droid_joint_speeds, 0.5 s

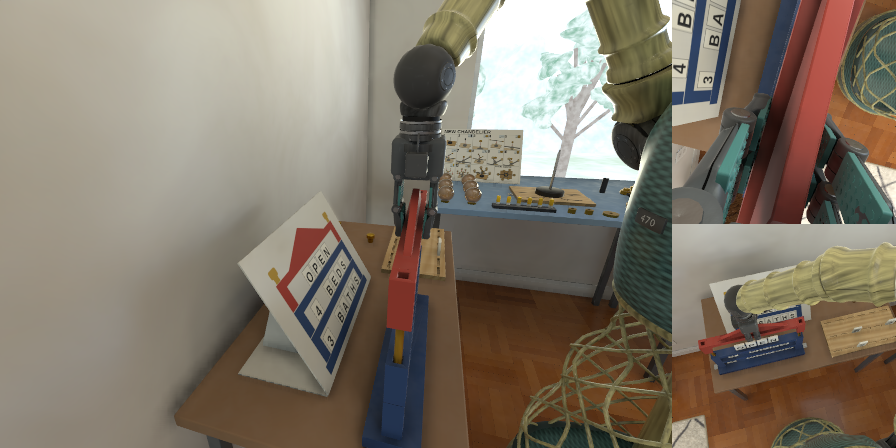R joints 151 -1 34 112 -22 -45 -35, 608 53 297, -1 -1 -100, -99 16 1, 32. Torso joints 615. Camera 670 581 515, 13 -91 -39, -99 -13 -2

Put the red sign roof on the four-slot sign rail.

[-0.10, -0.07, -0.05, 0.04, -0.04, 0.17, 0.03, 1.00, 0.000]
